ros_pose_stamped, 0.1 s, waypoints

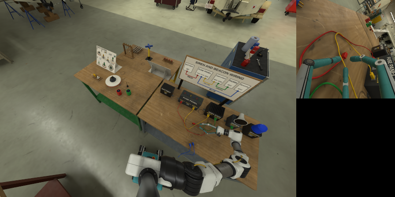R 492 -477 53, 27 84 -47, 90 -5 44, 28, tips 0 -20 200, 18 10 199, -18 10 200. Base. Camera 42 2 1123, 52 13 -84, 22 -97 -1
pose: {position: {x: 0.4916, y: -0.4773, z: 0.0527}, orientation: {x: -0.540, y: -0.665, z: -0.482, w: 0.185}}
gripper: {position: 0.0280}
thumb: {thumb_x: 0.0000, thumb_y: -0.0204, thumb_z: 0.1999}
index: {index_x: 0.0176, index_y: 0.0101, index_z: 0.1995}
middle: {middle_x: -0.0178, middle_y: 0.0101, middle_z: 0.1996}
base: {forward: 0.0000, left: 0.0000, turn_left: 0.000}

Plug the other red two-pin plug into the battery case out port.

pose: {position: {x: 0.5026, y: -0.4573, z: 0.0475}, orientation: {x: -0.540, y: -0.665, z: -0.482, w: 0.185}}
gripper: {position: 0.0289}
thumb: {thumb_x: 0.0000, thumb_y: -0.0202, thumb_z: 0.1999}
index: {index_x: 0.0181, index_y: 0.0099, index_z: 0.1996}
middle: {middle_x: -0.0182, middle_y: 0.0103, middle_z: 0.1997}
base: {forward: 0.0000, left: -0.0008, turn_left: 0.000}
